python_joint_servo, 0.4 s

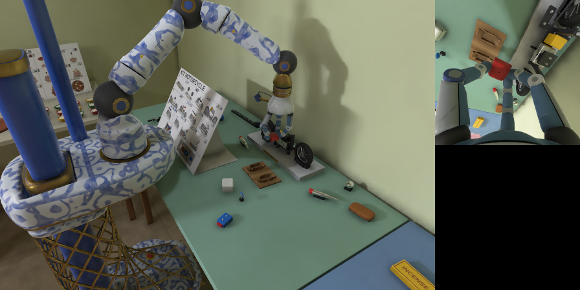R joints -9 47 -41 89 34 58 -33, 553 -161 146, -1 -1 -100, 99 -14 0, 19, tips 0 -39 146, 6 4 146, -5 4 146. Torso joints 573. Base. Camera -48 -833 674, 40 74 -54, 87 -49 -3
arm.servo_j([-0.162, 0.818, -0.722, 1.546, 0.594, 1.011, -0.583])
arm.gripper.move(0.019)
arm.move_thumb(0.000, -0.039, 0.146)
arm.move_index(0.006, 0.004, 0.146)
arm.move_middle(-0.005, 0.004, 0.146)
torso.move(0.573)
base.move(0.000, 0.000, 0.000)

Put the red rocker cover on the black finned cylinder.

arm.servo_j([-0.129, 1.001, -0.687, 1.121, 0.609, 1.200, -0.479])
arm.gripper.move(0.016)
arm.move_thumb(0.000, -0.025, 0.142)
arm.move_index(-0.009, -0.005, 0.135)
arm.move_middle(0.011, -0.006, 0.135)
